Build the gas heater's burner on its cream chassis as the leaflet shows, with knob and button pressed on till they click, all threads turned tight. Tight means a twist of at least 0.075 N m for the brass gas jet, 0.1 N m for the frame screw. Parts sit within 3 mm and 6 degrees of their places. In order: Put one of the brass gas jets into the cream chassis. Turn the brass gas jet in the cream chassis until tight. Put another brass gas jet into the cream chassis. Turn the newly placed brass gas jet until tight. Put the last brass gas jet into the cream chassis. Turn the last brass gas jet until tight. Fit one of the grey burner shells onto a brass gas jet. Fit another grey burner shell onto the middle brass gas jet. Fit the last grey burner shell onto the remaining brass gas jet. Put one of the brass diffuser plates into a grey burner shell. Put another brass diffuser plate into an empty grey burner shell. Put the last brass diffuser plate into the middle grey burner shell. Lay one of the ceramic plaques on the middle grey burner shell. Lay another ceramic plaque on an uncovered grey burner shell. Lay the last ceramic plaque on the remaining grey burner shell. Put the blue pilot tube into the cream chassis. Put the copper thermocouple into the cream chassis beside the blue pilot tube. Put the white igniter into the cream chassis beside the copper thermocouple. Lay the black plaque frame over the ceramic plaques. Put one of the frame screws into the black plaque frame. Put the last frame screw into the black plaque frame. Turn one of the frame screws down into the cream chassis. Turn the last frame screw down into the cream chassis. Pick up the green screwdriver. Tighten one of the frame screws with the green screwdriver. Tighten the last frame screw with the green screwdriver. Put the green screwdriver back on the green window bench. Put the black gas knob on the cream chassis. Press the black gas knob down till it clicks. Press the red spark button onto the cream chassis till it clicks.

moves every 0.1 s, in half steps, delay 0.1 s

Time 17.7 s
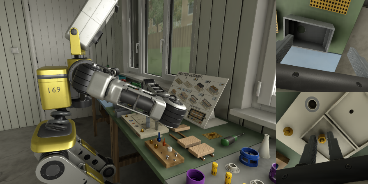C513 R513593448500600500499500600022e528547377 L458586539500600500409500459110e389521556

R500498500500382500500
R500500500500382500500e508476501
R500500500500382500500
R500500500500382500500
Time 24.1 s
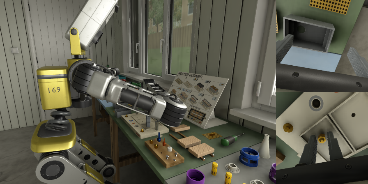C513 R513593447500600500488500599022e528546377 L458586539500600500409500459110e389521557

R500500500500382500500
R500500500500382500500e508474501
R500498500500382500500
R500498500500382500500
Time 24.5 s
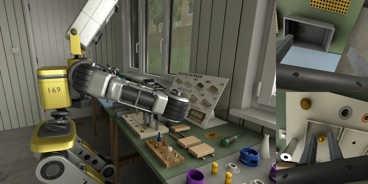C513 R514593448500600501416500555022e530542377 L458586539500600500409500459110e389521557

R500500500500380500500
R500500500498380499500
R500500500500382500500
R500500500500382500500
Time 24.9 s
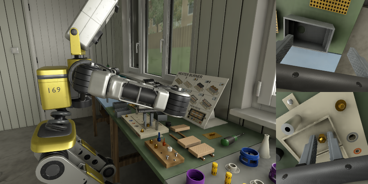C513 R513592448500600500404500471022e531538377 L458586539500600500409500459110e389521556

R501502498500382500500e504480501
R499500502500380500500
R500500500500380500500
R500500500500382500500
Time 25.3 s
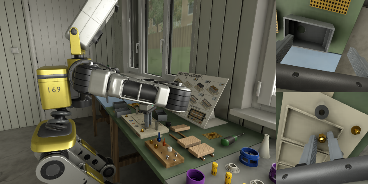C513 R513593448500600500461500408022e532535378 L458586539500600500409500459110e389521557

R500500500500382500500
R500500500500380500500
R500500500500380500500e504482501
R500500500502382501500
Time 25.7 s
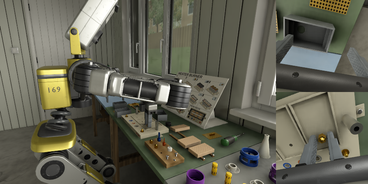C513 R513593447500600500545500411022e532532378 L458586539500600500409500459110e389521557

R500498500500390500500
R500500500500430500500
hold
R500500500500496500500
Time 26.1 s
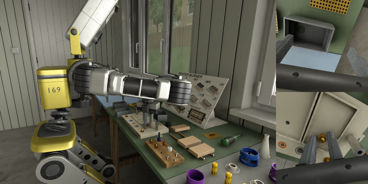C513 R513593448500600500589500455022e532530378 L458586539500600500409500459110e389521557

hold
R500500500500500500488
hold
hold
R500500500500500500496
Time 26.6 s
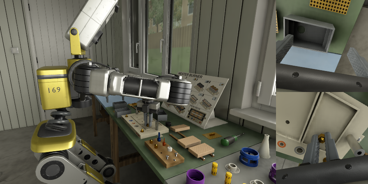C513 R513593447500600500590500456013e532530378 L458586539500600500409500459110e389521556

R500500500500508500500
R500500500500548500496
R500500500500592500500
R500500500500614500500e499508497
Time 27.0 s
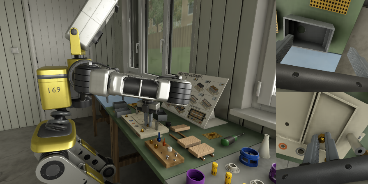C513 R513593447500600500582500443013e532530378 L458586539500600500409500459110e389521556

R500500500500618500500
R500500500500620500500
R500500500500620500500
R500500500500618500500
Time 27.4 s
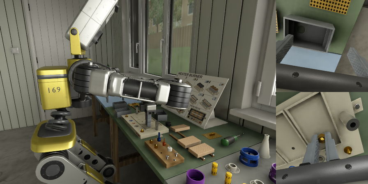C513 R513593447500600500500500400013e532534378 L458586539500600500409500459110e389521556

R500500500500618500500
R500500500500618500500e498510499
R500500500500620500500
R500500500500620500500
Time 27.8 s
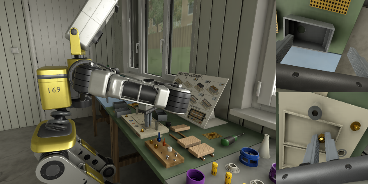C513 R513593447500600500432500427013e531536377 L458586539500600500409500459110e389521556

R500500500500618500500
R500500500500618500500
R500500500500618500500
R500500500500620500500e496512500
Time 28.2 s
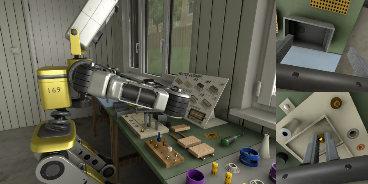C513 R513593447500600500400500506013e530540377 L458586539500600500409500459110e389521556

R500500500500620500500
R500500500500618500500
R500500500500618500500
R500500500500620500500
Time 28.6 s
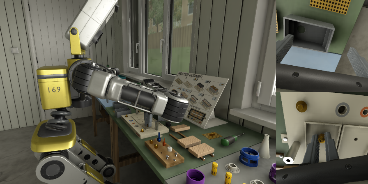C513 R513593447500600500440500580013e529543377 L458586539500600500409500459110e389521557

R500500500500620500500e496516500
R500500500500618500500
R500500500500618500500
R500500500500618500500
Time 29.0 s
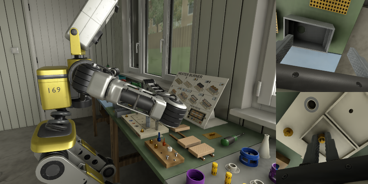C513 R513593447500600500523500597013e528547377 L458586539500600500409500459110e389521556

R500500500500610500500
R500500500500572500500
hold
hold
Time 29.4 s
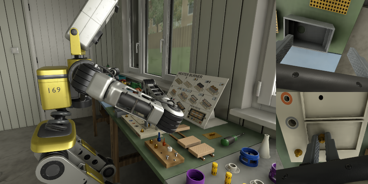C513 R513593448500600500583500556013e526552378 L458586539500600500409500459110e389521556

hold
R500500500500500500510
R500500500500500500509
hold
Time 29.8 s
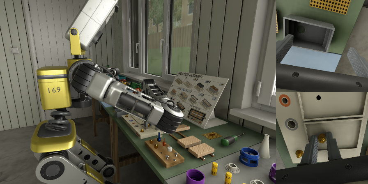C513 R513593448500600500583500555023e526552378 L458586539500600500409500459110e389521556

hold
R500500500500476500500
R500500500500434500500e508480497
R500500500500404500500
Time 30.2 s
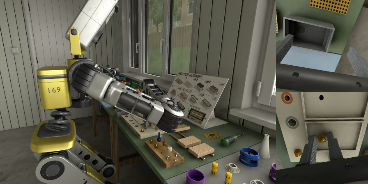C513 R513593448500600500575500566022e526552378 L458586539500600500409500459110e389521556

R500500500500396500500
R500500500500394500500
R500500500500394500500
R500500500500394500500
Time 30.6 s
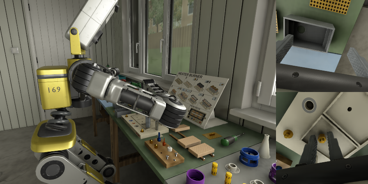C513 R514593447500600500509500600022e528547377 L458586539500600500409500459110e389521557

R500500500500392500500
R500498500500392500500e509476499
R500500500500394500500
R500500500500394500500
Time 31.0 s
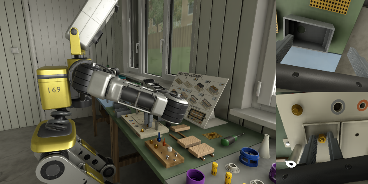C513 R513593448500600500436500577022e529543377 L458586539500600500409500459110e389521557

R500500500500394500500
R500500500500392500500
R500500500500392500500
R500500500498394499500e506480502
